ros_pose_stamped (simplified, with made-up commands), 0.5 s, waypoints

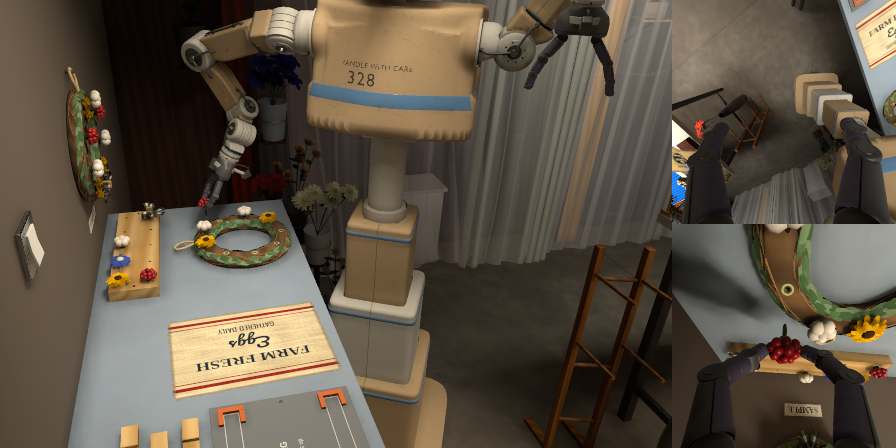R 34 -536 955, 28 -41 -87, 83 56 0, 35, tips 0 -26 145, 0 26 146. L 273 384 1443, 0 0 -100, 0 -100 0, 126, tips 0 75 146, 0 -74 147. Base. Camera 1487 226 1719, -86 -21 -46, -25 97 3
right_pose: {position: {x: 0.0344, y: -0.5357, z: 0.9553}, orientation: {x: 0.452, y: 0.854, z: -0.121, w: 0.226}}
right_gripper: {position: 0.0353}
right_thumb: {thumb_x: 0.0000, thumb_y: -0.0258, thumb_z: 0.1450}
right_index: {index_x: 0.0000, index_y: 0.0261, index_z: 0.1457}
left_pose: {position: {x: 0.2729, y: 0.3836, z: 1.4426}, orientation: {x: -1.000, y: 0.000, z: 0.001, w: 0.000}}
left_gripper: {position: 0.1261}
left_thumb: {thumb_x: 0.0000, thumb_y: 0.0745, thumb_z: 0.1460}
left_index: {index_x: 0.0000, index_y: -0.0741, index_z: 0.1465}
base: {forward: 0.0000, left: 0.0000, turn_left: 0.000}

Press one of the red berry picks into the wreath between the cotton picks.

right_pose: {position: {x: 0.0137, y: -0.5010, z: 0.9468}, orientation: {x: 0.450, y: 0.855, z: -0.119, w: 0.229}}
right_gripper: {position: 0.0208}
right_thumb: {thumb_x: 0.0000, thumb_y: 0.0039, thumb_z: 0.1320}
right_index: {index_x: 0.0000, index_y: -0.0169, index_z: 0.1237}
left_pose: {position: {x: 0.2728, y: 0.3836, z: 1.4426}, orientation: {x: -1.000, y: 0.000, z: 0.001, w: -0.001}}
